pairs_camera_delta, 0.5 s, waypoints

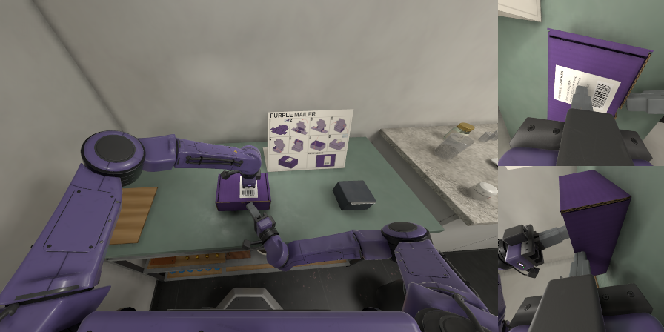R 6 165 675, -47 -60 65, 5 72 69, 0. L -3 80 721, -1 48 88, 4 88 -48, 0. Base. Head 0 49. Camera 1536, 0 -66 -75

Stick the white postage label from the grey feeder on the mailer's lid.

R: position x=-1 y=-3 z=+3 rotation rx=-0.3 ry=+0.0 rz=+0.0 grip=+1 | L: position x=+1 y=+32 z=-20 rotation rx=-6.2 ry=+0.3 rz=+0.0 | base forward=+0 left=+0 turn_left=+0.0
